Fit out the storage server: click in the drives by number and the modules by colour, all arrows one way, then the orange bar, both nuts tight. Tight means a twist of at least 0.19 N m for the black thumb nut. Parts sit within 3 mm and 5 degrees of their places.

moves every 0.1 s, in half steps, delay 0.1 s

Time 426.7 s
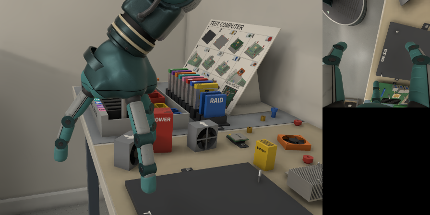C519 R486554353500600500600500502148t500416653i573542653m427542653e444472366

hold
R510506499499498493500
R521512496496494479500
R523512497495490469500
R517504497493488462500
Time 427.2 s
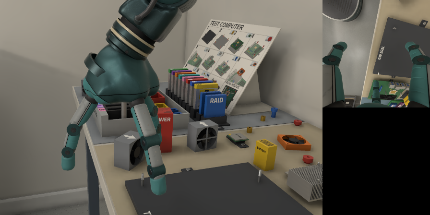C519 R489556353510599498599490505148t500416653i573542653m427542653e440476367

R513490501492490458500
R506476509490492456500
R504462518490494453500
R510448538496502448500
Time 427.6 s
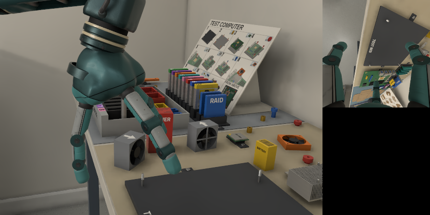C519 R492552354540591494591461514148t500416653i573542653m427542653e423493371

R519438560503512446500
R536452579514524458500
R550476594526532472500
R553494599531536483500
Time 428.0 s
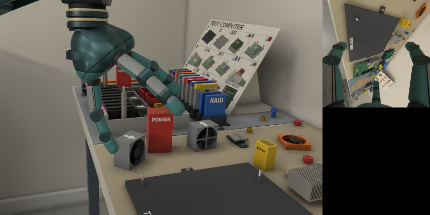C519 R498541368567573491574432500148t500416653i573542653m427542653e408501377

R546500601535540490500
R533502605538540499500
R521504609540540503500
R506506612540540509500
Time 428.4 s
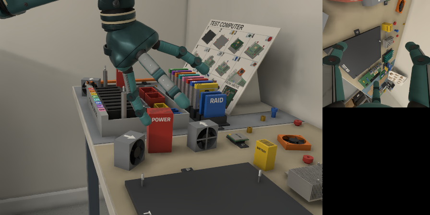C519 R507541390568572489564434461148t500416653i573542653m427542653e414499383

R496508610540538514500
R488508610537536517500
R480508607535536521500
R471508604534534526500
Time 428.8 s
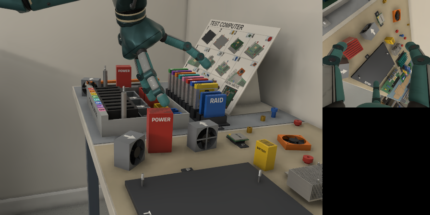C519 R505543415557582492554456428148t500416653i573542653m427542653e418496390

R464504603531532528500
R456504600528528531500
R453502597527528533500
R447500594525526534500
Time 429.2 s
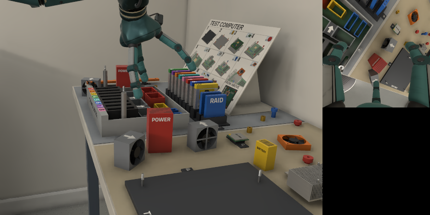C519 R496545437536593500541484410148t500416653i573542653m427542653e421493397

R444496592524524536500
R441494589520524537500
R440496584517522537500
R446506570515518533500
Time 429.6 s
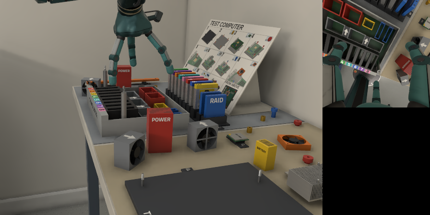C519 R483544458511599511523508403148t500416653i573542653m427542653e422490404

R460514551513514524500
R479508527507506513500
R493502507
R500500500500500500500
